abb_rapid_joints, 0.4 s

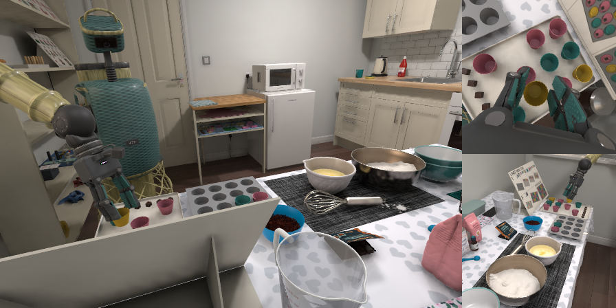R joints 142 32 31 108 -63 -36 23, 794 -174 96, 37 19 -91, 45 -89 0, 46. Torso joints 399. Base. Camera 1374 -229 424, -77 53 -37, 58 81 -5
MoveAbsJ [141.6,32.0,31.1,108.0,-62.8,-36.2,23.3], vmax, fine, tool0;
g_MoveTo 46.0;
Set_torso [398.5];
Set_base [0.0,0.0,0.0];

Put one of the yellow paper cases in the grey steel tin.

MoveAbsJ [138.1,23.6,35.5,102.9,-60.2,-36.4,27.3], vmax, fine, tool0;
g_MoveTo 44.2;
Set_base [-0.1,0.0,0.0];
